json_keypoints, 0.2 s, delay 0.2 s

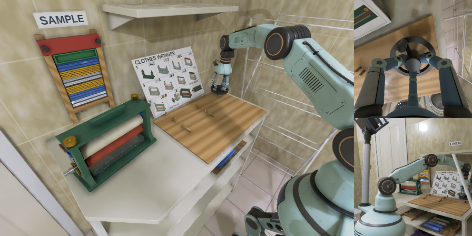R 590 -296 76, 0 -1 -100, -76 -65 0, 29, tips 0 -23 146, 20 11 146, -19 11 146. Base. Camera 98 537 524, 57 -56 -60, -68 -73 3
{"arm": {"points": [589.3, -295.0, 196.0, 608.3, -279.6, 76.0, 570.9, -311.7, 76.1], "thumb": [0.0, -23.0, 146.0], "index": [19.5, 11.4, 146.3], "middle": [-19.4, 11.1, 145.8]}, "base": [0.0, 0.0, 0.000]}

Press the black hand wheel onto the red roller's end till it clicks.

{"arm": {"points": [580.7, -266.2, 212.6, 591.5, -266.5, 91.9, 575.5, -296.6, 95.4], "thumb": [0.0, 5.1, 130.0], "index": [-15.5, -9.6, 120.3], "middle": [13.7, -7.9, 121.8]}, "base": [0.0, 0.2, 0.000]}
